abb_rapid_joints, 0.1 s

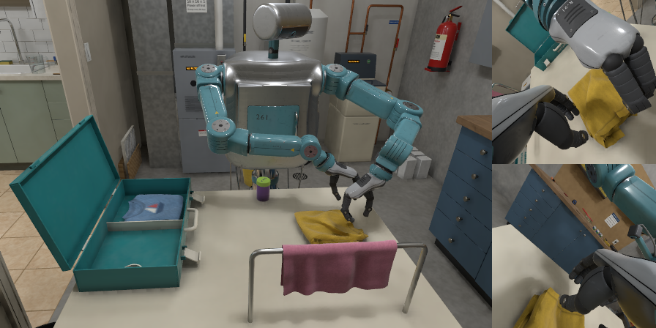R joints 74 -2 -88 80 64 -41 -2, 420 210 899, 9 18 -98, 11 98 18, 34, tips 15 23 124, 21 72 125, 4 73 125. L joints 75 44 -75 84 94 -67 -53, 527 210 898, 5 15 -99, -9 98 15, 33, tips 15 -23 124, 21 -71 125, 4 -72 125. Torso joints 309. Base. Camera 1320 -206 1477, -89 8 -45, 8 100 1
T_ROB_R: MoveAbsJ [74.0,-2.3,-88.2,79.6,64.3,-40.7,-1.8], vmax, fine, tool0;
T_ROB_R: g_MoveTo 34.1;
T_ROB_R: Set_thumb [15.1,23.2,123.9];
T_ROB_R: Set_index [20.7,72.0,125.1];
T_ROB_R: Set_middle [4.0,72.6,125.1];
T_ROB_L: MoveAbsJ [74.9,44.3,-74.6,83.8,94.3,-66.7,-53.4], vmax, fine, tool0;
T_ROB_L: g_MoveTo 33.5;
T_ROB_L: Set_thumb [15.2,-23.3,124.3];
T_ROB_L: Set_index [20.9,-71.2,125.4];
T_ROB_L: Set_middle [3.8,-72.3,125.5];
Set_torso [309.0];
Set_base [0.0,0.0,0.0];

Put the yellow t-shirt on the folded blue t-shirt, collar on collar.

T_ROB_R: MoveAbsJ [73.6,3.0,-88.0,85.7,63.3,-41.1,-0.9], vmax, fine, tool0;
T_ROB_R: g_MoveTo 35.6;
T_ROB_R: Set_thumb [15.1,21.1,124.1];
T_ROB_R: Set_index [20.7,71.9,125.2];
T_ROB_R: Set_middle [4.0,72.5,125.2];
T_ROB_L: MoveAbsJ [75.4,41.1,-75.3,84.3,91.7,-66.4,-49.3], vmax, fine, tool0;
T_ROB_L: g_MoveTo 36.1;
T_ROB_L: Set_thumb [15.3,-21.0,123.9];
T_ROB_L: Set_index [20.9,-71.9,125.7];
T_ROB_L: Set_middle [3.8,-72.4,125.8];
Set_base [0.1,0.0,0.0];
